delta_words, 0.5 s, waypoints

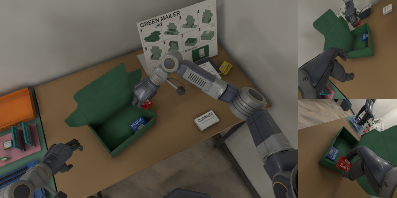R -23 760 397, -9 99 12, -81 0 -59, 38, tips 15 19 124, 24 72 125, 6 72 125, -10 43 56, -22 42 51. L -280 745 156, 7 98 18, -35 19 -92, 53, tips 15 -13 124, 24 -81 125, 6 -81 125, -10 -40 66, -21 -39 60. Base. Camera 883, -1 88 47, 100 1 0

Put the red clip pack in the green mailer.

R left 70 down 75 near 20 ccw 5 close 15t502525493i498488497m499487496r500500500l501499501 L right 0 open 1t500500500i500500500m500500500r500500501l500500500 B499500500
